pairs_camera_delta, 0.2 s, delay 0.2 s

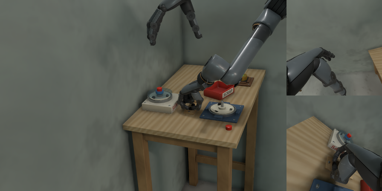R 189 56 1323, 11 89 45, -79 -20 58, 1, tips 17 34 107, 25 58 108, 6 44 70, -13 40 62. L 84 -155 865, 9 91 40, 100 -8 -3, 96, tips 17 13 122, 29 -106 123, 6 -107 125, -18 -107 121. Base. Camera 612, -9 -91 -41

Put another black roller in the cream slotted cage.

R: position x=+1 y=-20 z=-11 rotation rx=+1.6 ry=+3.0 rz=+0.1 grip=-1 thumb thumb_x=+2 thumb_y=+7 thumb_z=-3 index index_x=-1 index_y=-8 index_z=-4 middle middle_x=+0 middle_y=+0 middle_z=-4 ring ring_x=+0 ring_y=+1 ring_z=-4 | L: position x=-1 y=+0 z=+0 | base forward=+0 left=+0 turn_left=+0.0
